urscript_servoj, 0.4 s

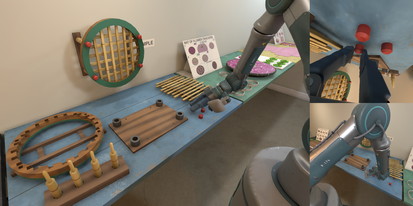R joints 31 46 115 77 50 -155, 547 -97 28, 43 61 -67, -82 58 1, 21. Torso joints 160. Base. Camera 60 455 516, 71 -45 -54, -53 -85 0
servoj([0.5448, 0.8115, 2.0067, 1.3516, 0.8692, -2.7069])
rq_move(196)
set_torso([0.160])
set_base([0.000, 0.000, 0.0000])

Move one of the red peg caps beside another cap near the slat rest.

servoj([0.5437, 0.8176, 2.0059, 1.3581, 0.8662, -2.7136])
rq_move(220)
